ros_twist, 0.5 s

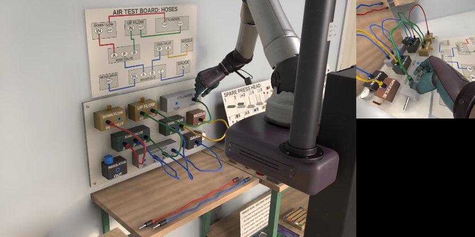R 616 -219 1171, 63 0 -78, 0 100 0, 10, tips 17 30 124, 15 67 125, 7 44 68, -10 40 60, -22 40 55. Base. Camera -405 790 1604, 71 -61 -35, -66 -75 0

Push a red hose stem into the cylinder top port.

twist: {linear: {x: -0.176, y: 0.009, z: -0.023}, angular: {x: -0.01, y: -0.04, z: -0.66}}
gripper: {position: 0.010}
thumb: {thumb_x: -0.002, thumb_y: 0.000, thumb_z: 0.000}
index: {index_x: 0.000, index_y: -0.002, index_z: 0.000}
middle: {middle_x: -0.002, middle_y: -0.001, middle_z: 0.009}
ring: {ring_x: 0.000, ring_y: 0.000, ring_z: 0.005}
little: {little_x: 0.000, little_y: -0.003, little_z: 0.008}
cmd_vel: {linear: {x: 0.000, y: 0.000}, angular: {z: 0.000}}
